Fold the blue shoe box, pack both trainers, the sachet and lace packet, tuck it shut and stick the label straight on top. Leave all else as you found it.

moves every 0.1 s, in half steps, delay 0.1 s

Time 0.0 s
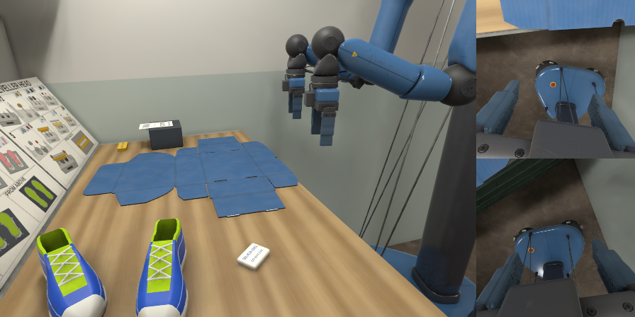C521 R550554506500600500504500600094e625519523 L553554431500600500503500600094e629521421

hold
B501499504
B505495515
B510491530
B515487544
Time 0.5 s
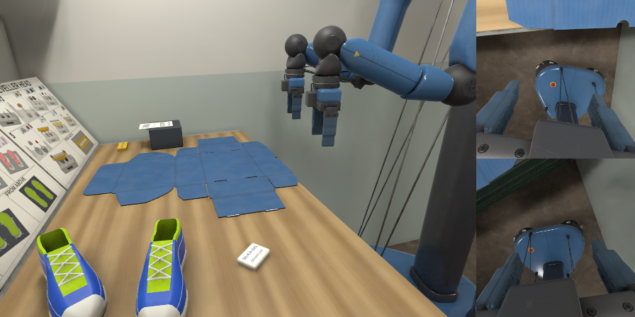C521 R547554503500600500499500600094e620519524 L554554428500600500499500600094e629521422

B519484555
B522481563
B524480568
B524480571
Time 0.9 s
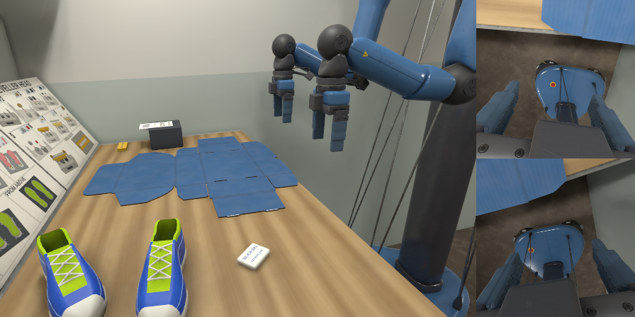C521 R534554489500600500480500598094e602519523 L554554417500600500480500598094e630521425

B523481569
B522482564
B519484555
B515487544
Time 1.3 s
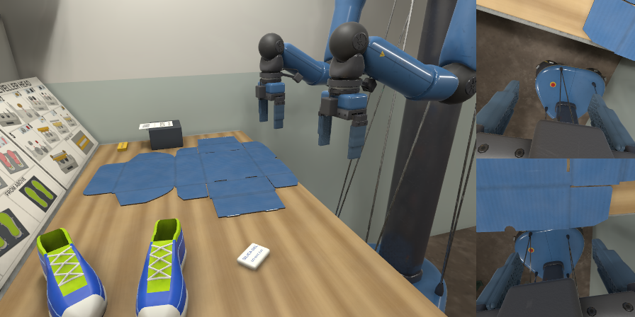C521 R523554472500600500461500592094e584519519 L558554405500600500461500592094e630521428

B510491531
B505496516
hold
hold
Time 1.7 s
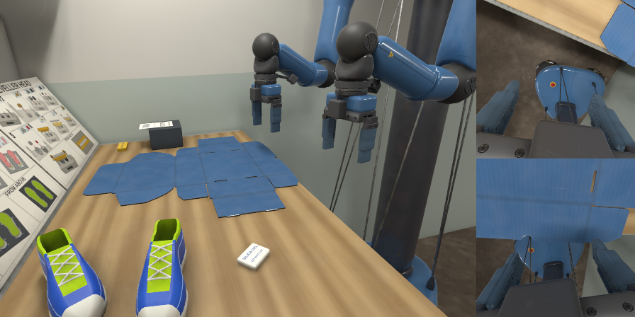C521 R521554466500600500456500590094e578519516 L559554402500600500456500590094e630521428

hold
hold
hold
hold
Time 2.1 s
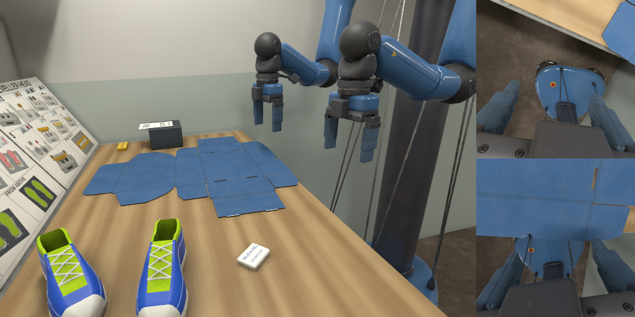C521 R521554466500600500456500590094e579519517 L559554402500600500456500590094e630521428

hold
hold
R497498500497506500460 L498498507500496503500
R477494501486534493460 L475494539499476508500
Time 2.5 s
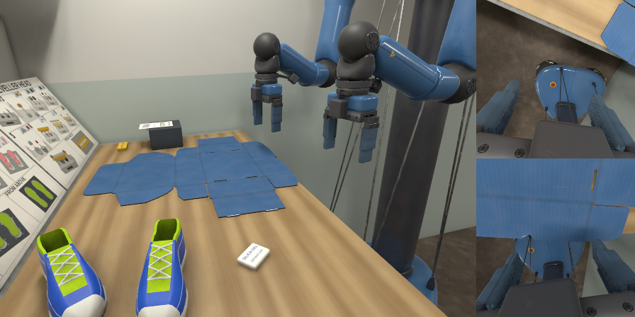C521 R521554466500600499458501591094e578519517 L559554402499600500455500589094e630521429

R453492503476564484460 L451490572500454513500
R440490503474576475460 L438486588501446510500
R439490502479578468460 L435486591504444505500
R439490499485576463460 L436490589507444502500
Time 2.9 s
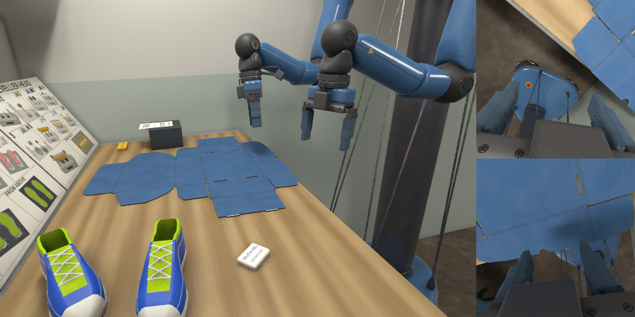C521 R509552467512597478512520597051e569517516 L547551420493600498425496566094e626520430

R441490497487574459460 L438494588507442499500
R442494496487572459464 L440500587505442496500
R444502495486574462500 L441508588505442496500
R445510494487574459500 L441520588504442499500
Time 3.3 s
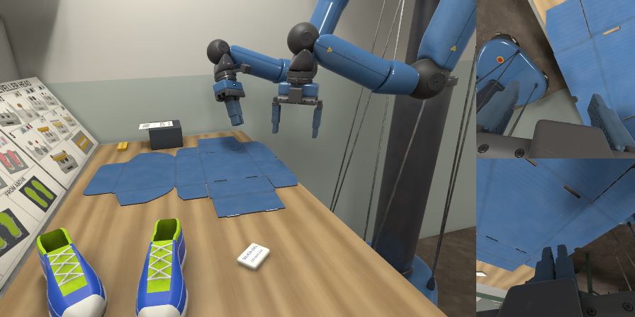C521 R495552465524586455574514566000e557513516 L532553442496600499402496521094e612517434

R450518493488570455500 L441532586503442503500
R454524489490564454500 L442540580501442504500
R457528486492558452500 L446542573504448505500
R462532485493552454500 L467528545504468505500
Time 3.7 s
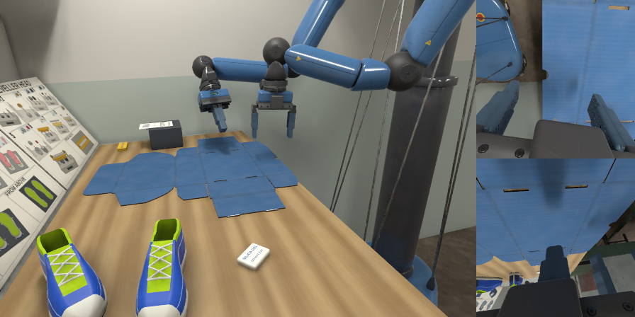C521 R485556463528574439595489529000e547508518 L521560457494600498401494484094e602512441

R467530486494546458500
R481518490495530475500 L500500500
hold
L502498499500500500500
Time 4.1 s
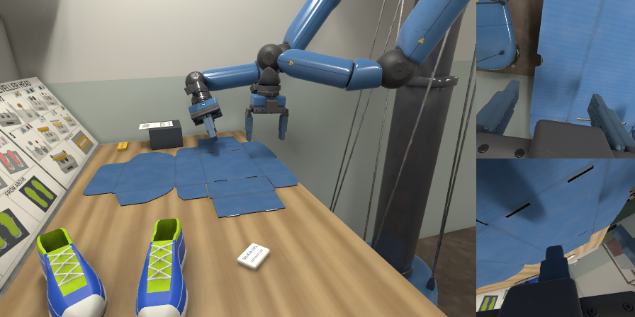C521 R480560461527566430595470508000e541505518 L519562459493600499402493480094e601512441

hold
R498506501 L498506501
R491532502 L495536504
R484560503502498499500 L491564508500498500500
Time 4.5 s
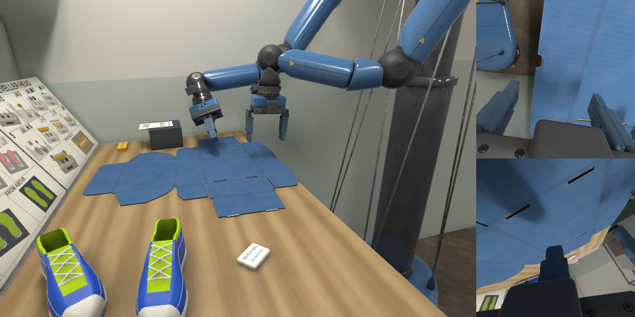C521 R480563462527566430595470508000e540504518 L519565459493600498402493479094e600512441

R487560500 L491562505
R494542499501500502500 L493542501
R501522502 L497522500500500500500
R501510502
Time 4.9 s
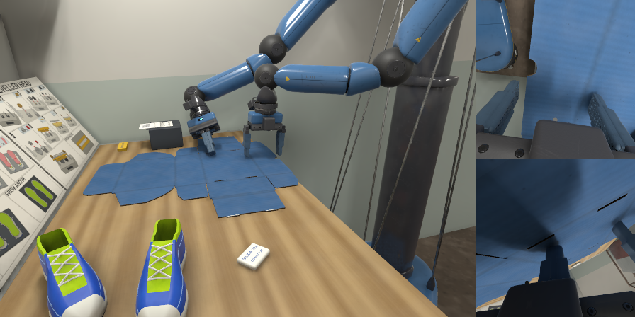C521 R478572461527566430595470509000e532497517 L518575460494600498403494479094e599511442

hold
hold
hold
hold
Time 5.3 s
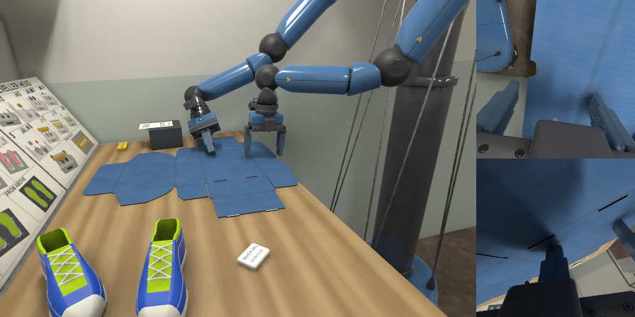C521 R478572461527566430595470509000e531496516 L518575460494600498403493479094e599511442

hold
L497500500
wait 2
L497502500
hold
R501512502 L494500499
R501516502504502502500 L489500499
R500520503503504503500 L485500497
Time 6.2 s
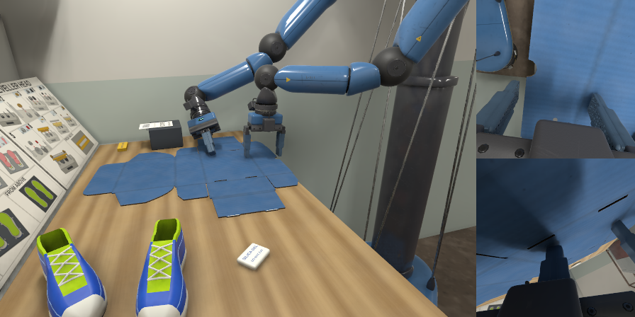C521 R478572461526566430595471509000e532497516 L517575460494600498403493479094e598510442

L482500497
L479502497
L479502497
R501520502504500499500 L476500496
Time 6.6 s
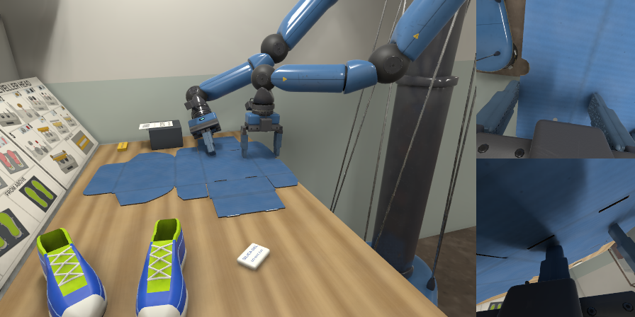C521 R478572462525566429596472508000e532497517 L515575459495600499402495479094e595508442

L477496498
L480490498
L480486498
L483484498
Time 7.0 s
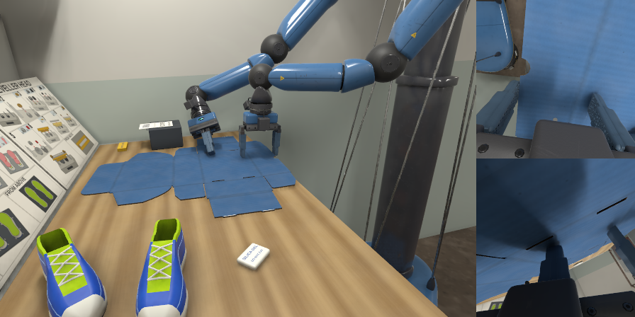C521 R477572462524566429596473507000e532497517 L514573459496600498402495479094e594508442

L482480500
L480480498
L477478498
L477478498
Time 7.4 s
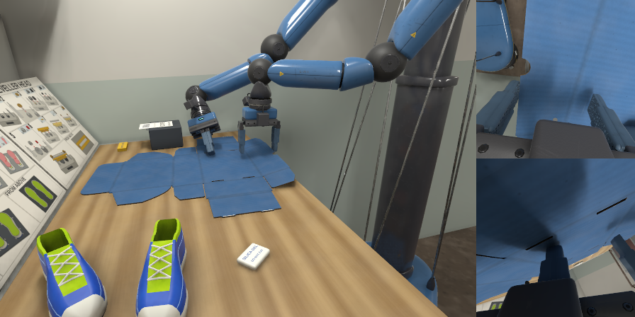C521 R477572462524566429596473507000e532497517 L513570459496600498402495479094e593507442

hold
hold
hold
L498506501
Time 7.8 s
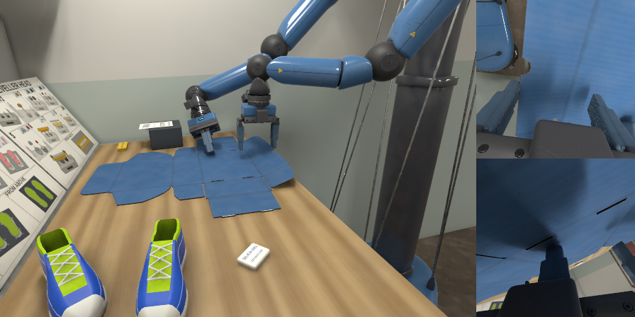C521 R477572462524566429596473507000e532497517 L513568459496600498402495479094e593507442

L513516503501500504500
L514528501
L507534502
L501524502
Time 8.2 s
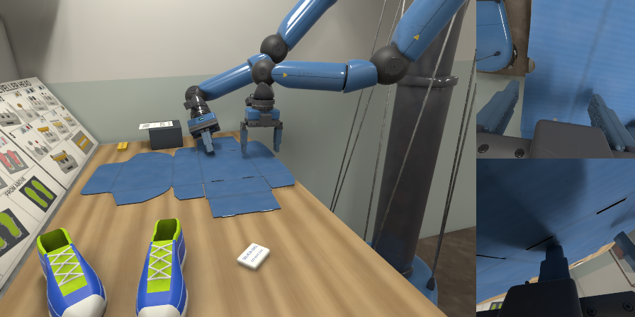C521 R477572462525566429596472507000e532497517 L516573459494600498402494480094e596509442

L496510498
L486502496
L478498495
L479490497
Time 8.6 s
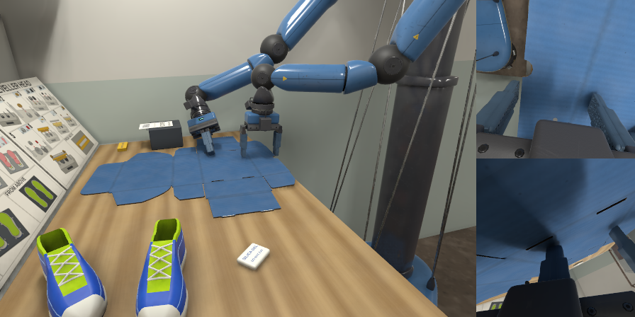C521 R477572462525566429596472507000e532497517 L514574459494600499402494480094e595508442

L481482495
R507520499 L476474496
L472472495
L466470494
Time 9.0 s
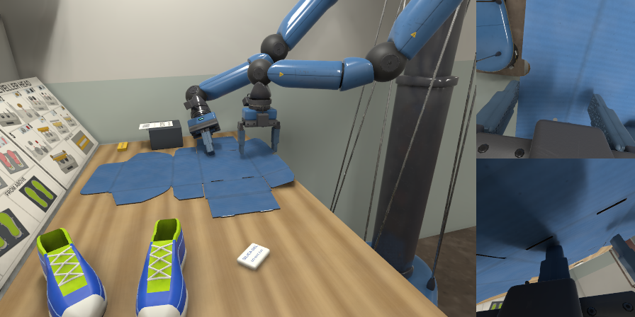C521 R477572462524567429596473507000e532497517 L513570458496600499402496480094e593507442

L464472494
L462474495
L462478495
L468486496
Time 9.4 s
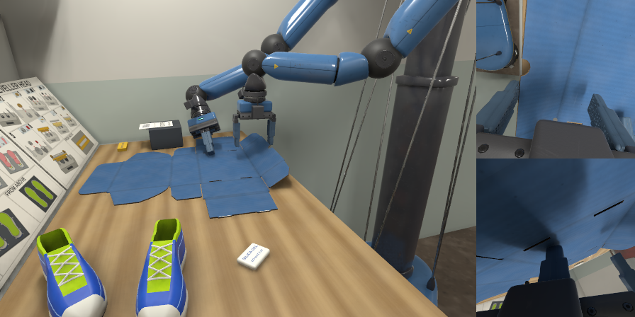C521 R477572462524567429596473507000e532497517 L509564458497600499402496481094e588504442

hold
hold
hold
L482502497488498502460
L482498497476498496460
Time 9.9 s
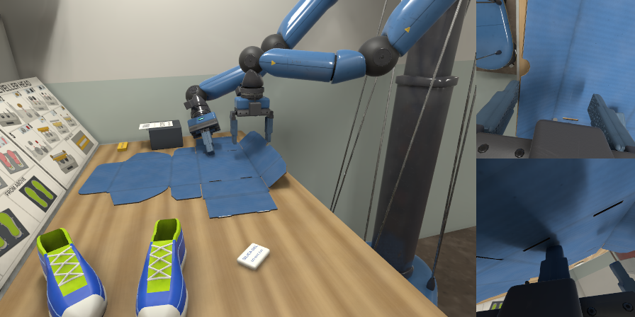C521 R477572462524567429596473507000e532497517 L509563457497600498402497480094e587503443

L482496497469498494460
L485494497469498494500
L489492496471496493500
L489492496474498493460
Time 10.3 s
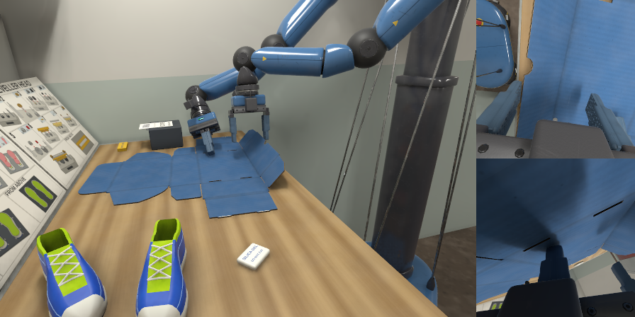C521 R477572462524566429596473507000e532497517 L508561457504597476402499481074e580496450

L489498496483498496460
L490502498494498499460
L492504496498500501464
hold
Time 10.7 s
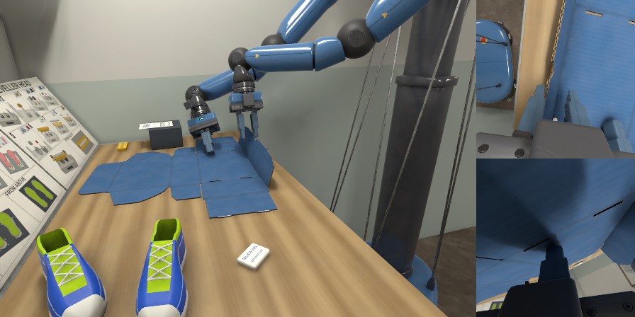C521 R477572462524566429596473507000e532497517 L507560457508594467402501480015e577493452

hold
hold
hold
R485494497504502499500
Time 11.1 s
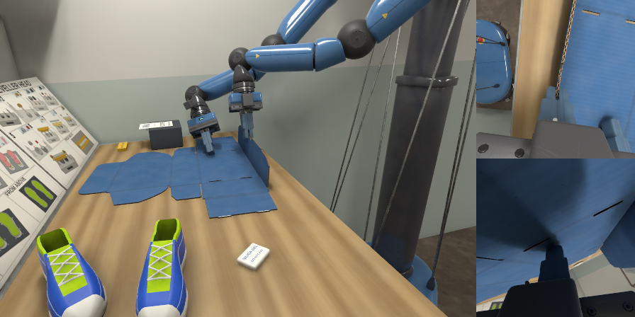C521 R477572462525566429596472507000e532497517 L506560457506594466402500481003e578493452

R458472496504504502500 L502504496
R429474496504512515500 L514504488500500497500
R429496499507520520500 L527504483
R455512499505518519500 L524504485500500497500
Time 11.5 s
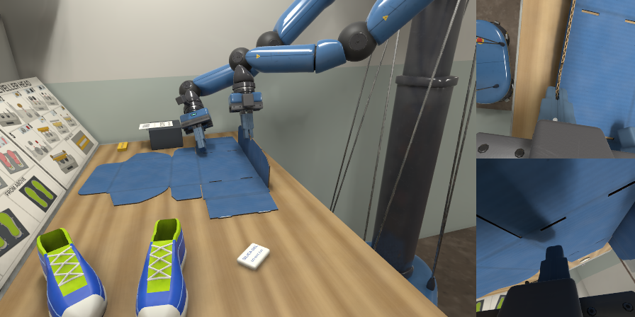C521 R466569462516570430598478500000e529494516 L507560456506594466402499481003e581497451

R480518498503512513500 L514498491
R497516500502506506500 L502470496
L492440499501500494500
L480428498501500494500
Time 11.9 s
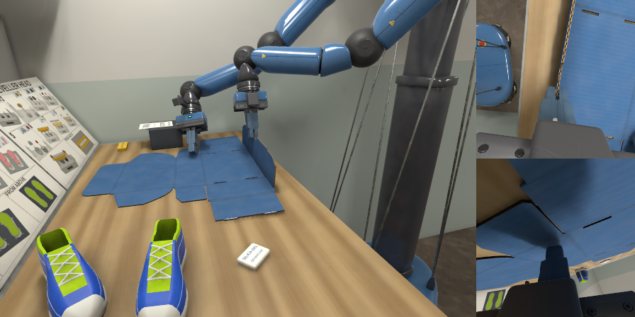C521 R462572461505572431599486492000e530495516 L510555454506594467402500482003e581497450

L475430495501500494500
L466432494501500494500
L460434492
R500506500 L450438490500498497500
